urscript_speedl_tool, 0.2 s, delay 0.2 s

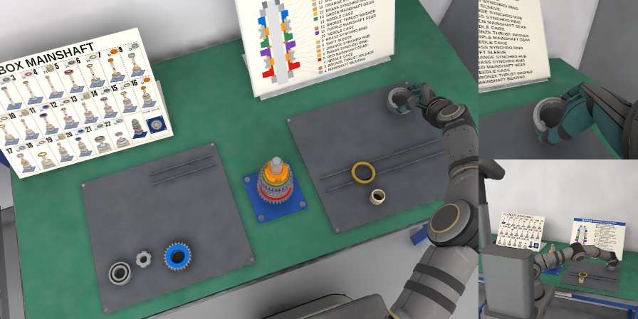R 385 951 601, -50 81 30, 52 1 85, 42, tips 13 2 105, 13 76 105, 5 37 54. Base. Camera 983, -5 91 42, 100 5 0

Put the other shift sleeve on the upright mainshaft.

speedl(in_tool([0.138, -0.170, -0.051, 0.20, 0.00, -0.30]), a=5)
rq_move(168)
set_thumb([0.000, 0.000, 0.000])
set_index([0.000, 0.000, 0.000])
set_middle([0.000, 0.000, 0.000])
set_base([0.000, 0.000, 0.00])
